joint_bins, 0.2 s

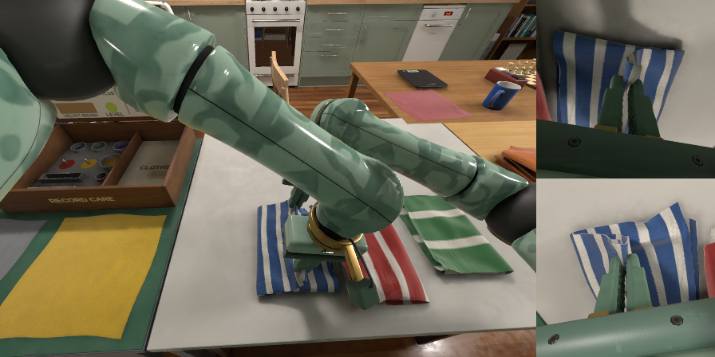R joints 85 28 -68 102 114 -111 -75, 524 -62 827, 0 24 -97, 0 -97 -24, 5. L joints 133 -13 -116 101 138 -79 122, 380 -63 830, 2 18 -98, -1 98 18, 7. Torso joints 185. Base. Head 0 46. Camera 220 0 1217, 70 0 -72, 0 -100 0

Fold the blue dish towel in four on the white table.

117 137 136 131 122 137 114 0 114 119 131 111 129 109 135 13 126 128 128 128 128 128
